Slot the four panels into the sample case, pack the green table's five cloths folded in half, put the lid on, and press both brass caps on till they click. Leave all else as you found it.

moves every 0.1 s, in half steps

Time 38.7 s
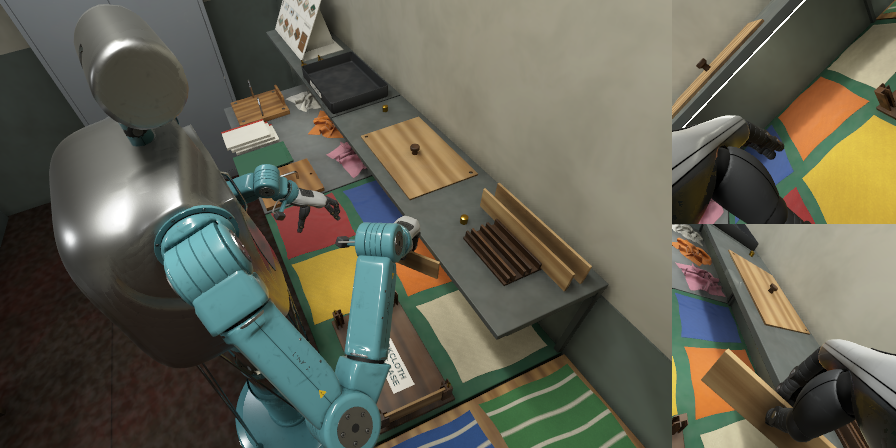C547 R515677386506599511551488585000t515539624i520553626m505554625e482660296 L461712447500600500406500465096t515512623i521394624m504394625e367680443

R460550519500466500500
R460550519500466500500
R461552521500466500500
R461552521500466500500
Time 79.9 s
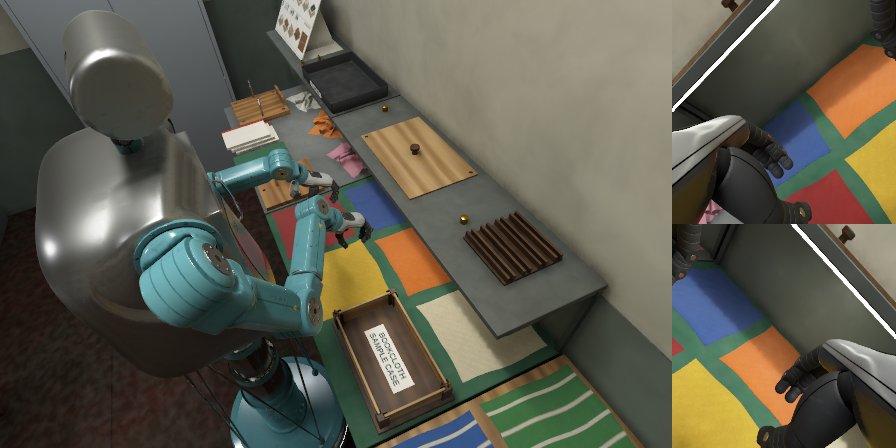C547 R484721431500600500590500544039t515520624i521574625m504574625e455674346 L463721474500600500410500456040t515480624i521426625m504426626e369677454

B458483461
B466487468
B480492481
R502502506
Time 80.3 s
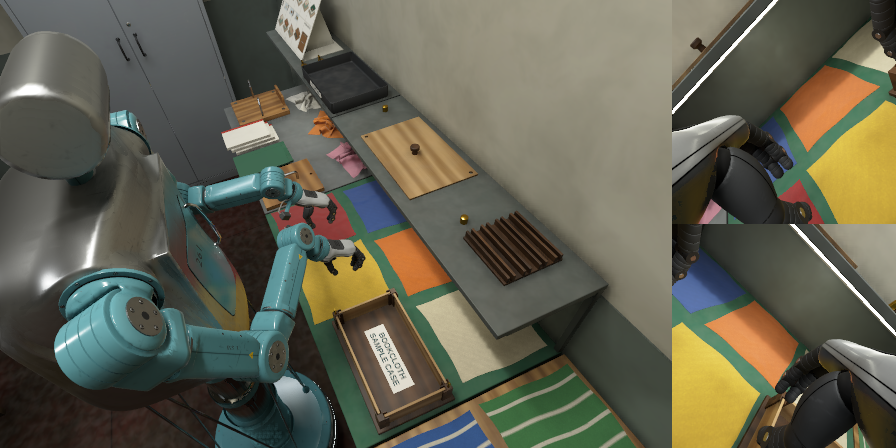C547 R478721410500600500593499536039t515520624i521574625m504574625e441674329 L461721455500600501407500464040t515480624i521426625m504426626e366677444

hold
hold
hold
hold
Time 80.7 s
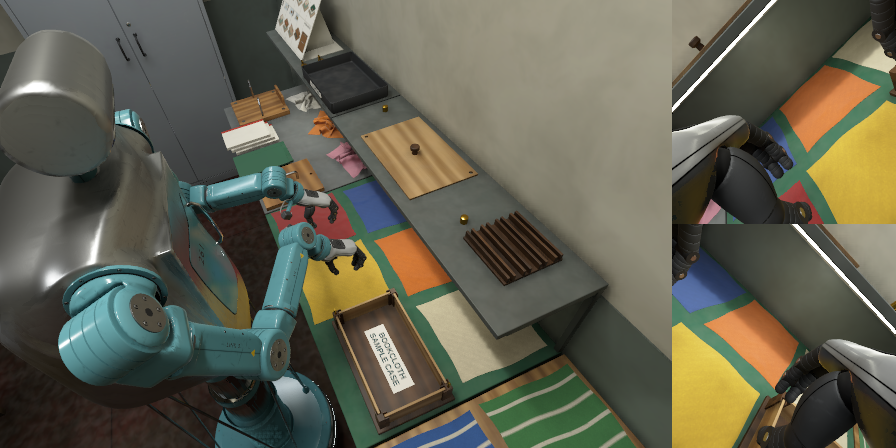C547 R479721411500600500593500536039t515520624i521574625m504574625e441674330 L462721456500600500407500464040t515480624i521426625m504426626e367677445

hold
hold
hold
R500508500e518502497 L500508500e501508497
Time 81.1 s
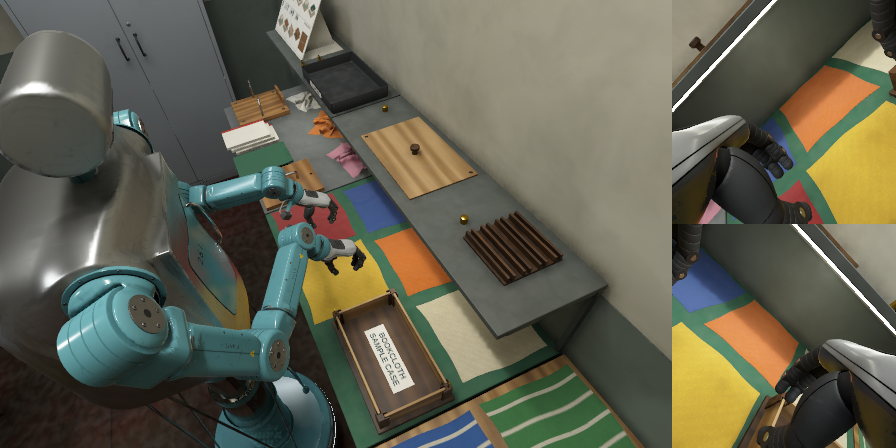C547 R479721411500600500593500536039t515520624i521574625m504574625e441674329 L462721456500600500407500464040t515480624i521426625m504426626e367677445

R500522500e538510493 L499522498e500524496
R502538499e549520493 L500538500e500538494
R502550499e537530495 L500550500e501544493
R502552499e519538499 L500552500e501546493
